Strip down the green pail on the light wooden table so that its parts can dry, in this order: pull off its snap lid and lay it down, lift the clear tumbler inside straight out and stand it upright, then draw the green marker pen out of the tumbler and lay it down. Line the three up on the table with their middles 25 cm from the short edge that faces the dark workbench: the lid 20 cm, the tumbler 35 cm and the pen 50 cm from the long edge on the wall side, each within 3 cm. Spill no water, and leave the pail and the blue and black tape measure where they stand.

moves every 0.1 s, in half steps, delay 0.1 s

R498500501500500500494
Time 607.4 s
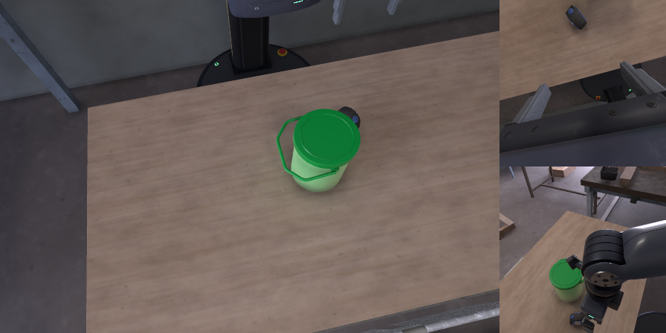C563 R554626403500600499402500479110e516526467

R489506495498504493500
R477514485496508482488
R459524474496512470500
R445536464493518459485
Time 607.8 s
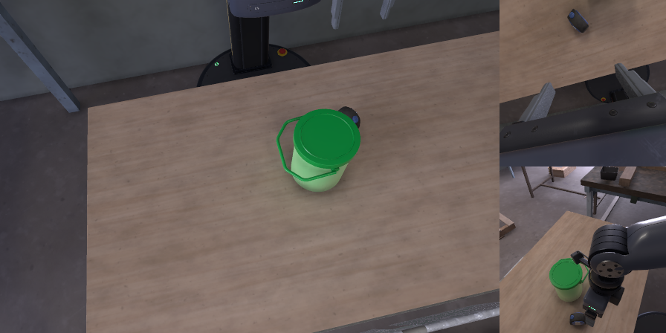C563 R550629400512599497402512484093e512526466

R438540460492520454500
R435540457490522452485
R435538457490522454500
R433538455490522454485
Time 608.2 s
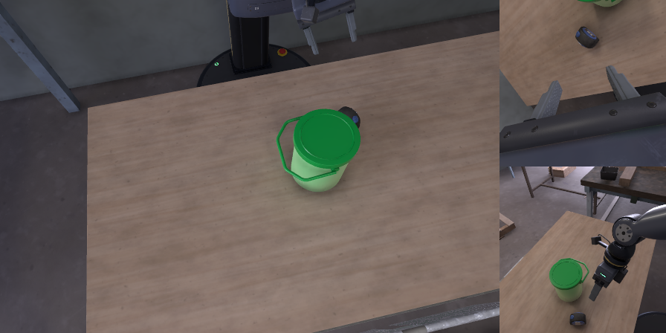C563 R536638391544589487411545498069e504527459

R435538456490522454500
R433536455488522451485
R430536454488522451500
R426536451488524451485
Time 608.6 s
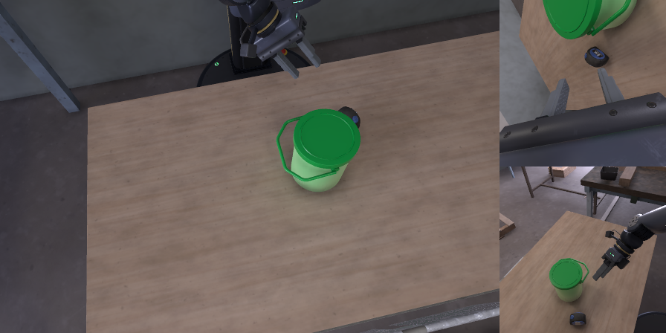C563 R521646381569566472432573506045e490536443

R426534451488524451500
R426534453488522451490
R442532453490522452500
R471530455490522452500
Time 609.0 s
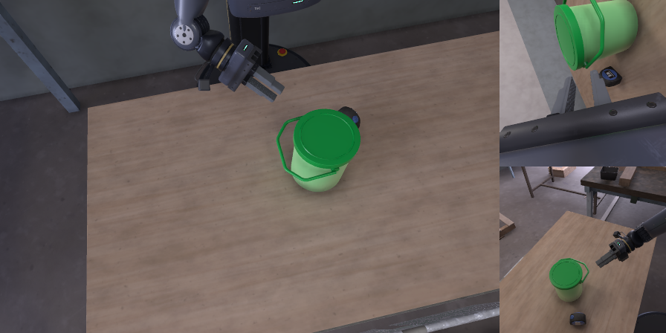C563 R506654371582535455465593509026e471555427

R500522461492518461500
R521516468494514469500
R526508482495510480500
hold
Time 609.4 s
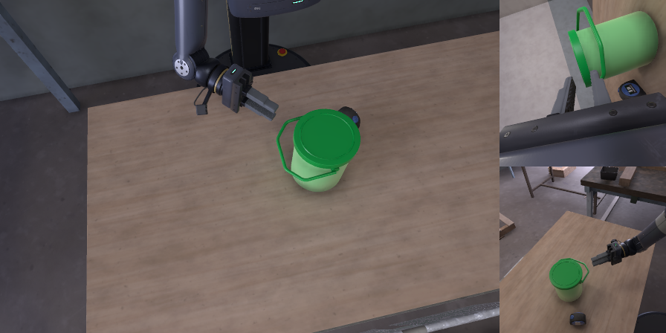C563 R509658364582513445489599507026e469569418

hold
R500498500500500500500
hold
hold
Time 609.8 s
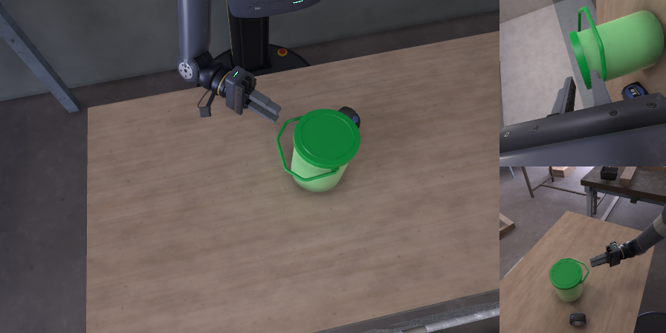C563 R509658363582512444490599507026e470570417

hold
R501498502
hold
R501496502
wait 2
R504500501
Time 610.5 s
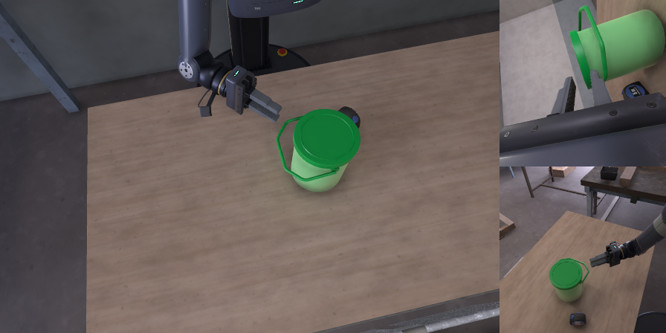C563 R509658363582512444490599507026e470569417

R519504497
R536506491499500498500
R545506487
R543506485499500498500
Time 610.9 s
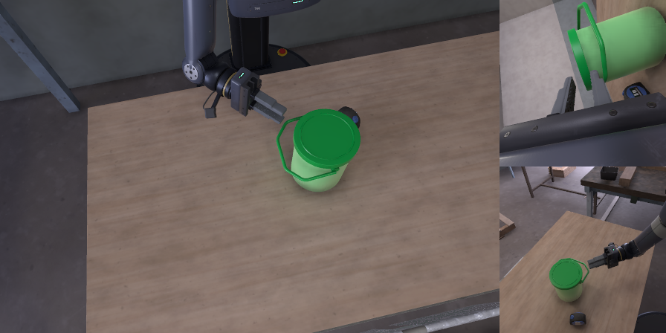C563 R515659362582511444491599506026e474571415

R533504486499500498500
R521500491497500495500
R509496496494500492500
R500496500492500490500
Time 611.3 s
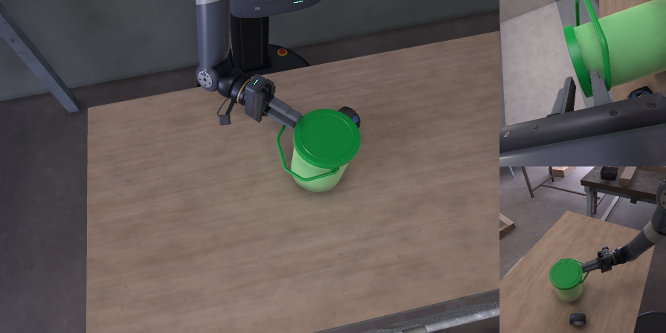C563 R521659359583508444494600505026e478574412

R498496501491500487500
R498494501491500487500
R499496502493500488500
R499496502494500490500
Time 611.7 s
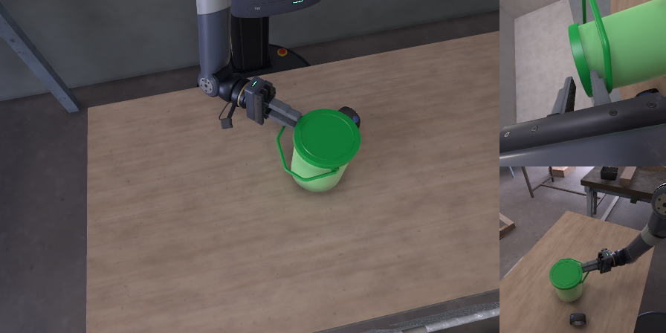C563 R521659359583497444502600499026e477579410

R499496502495500495500
hold
hold
hold
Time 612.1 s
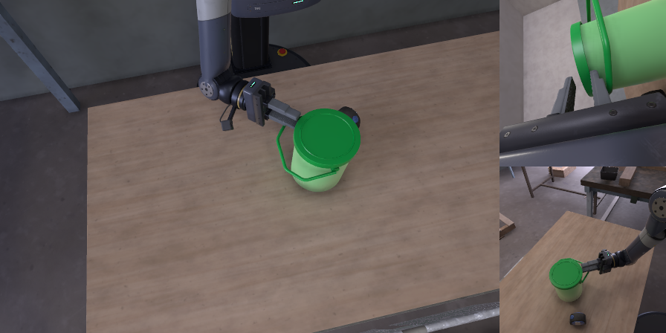C563 R520658359583493444506600496026e477580410

hold
hold
R502500501505500505500
R502500501507500512500
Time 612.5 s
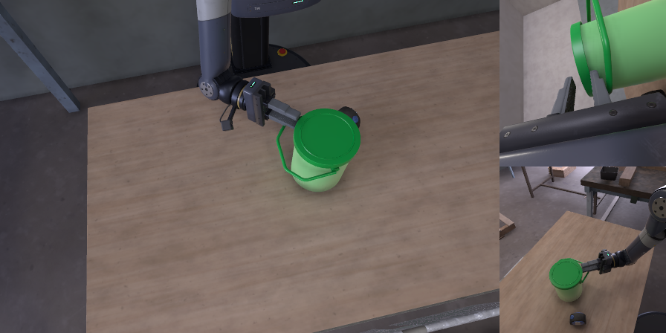C563 R520658359583493444506600497025e477579410

R502498501508500515500
R502498501509500513500
hold
hold
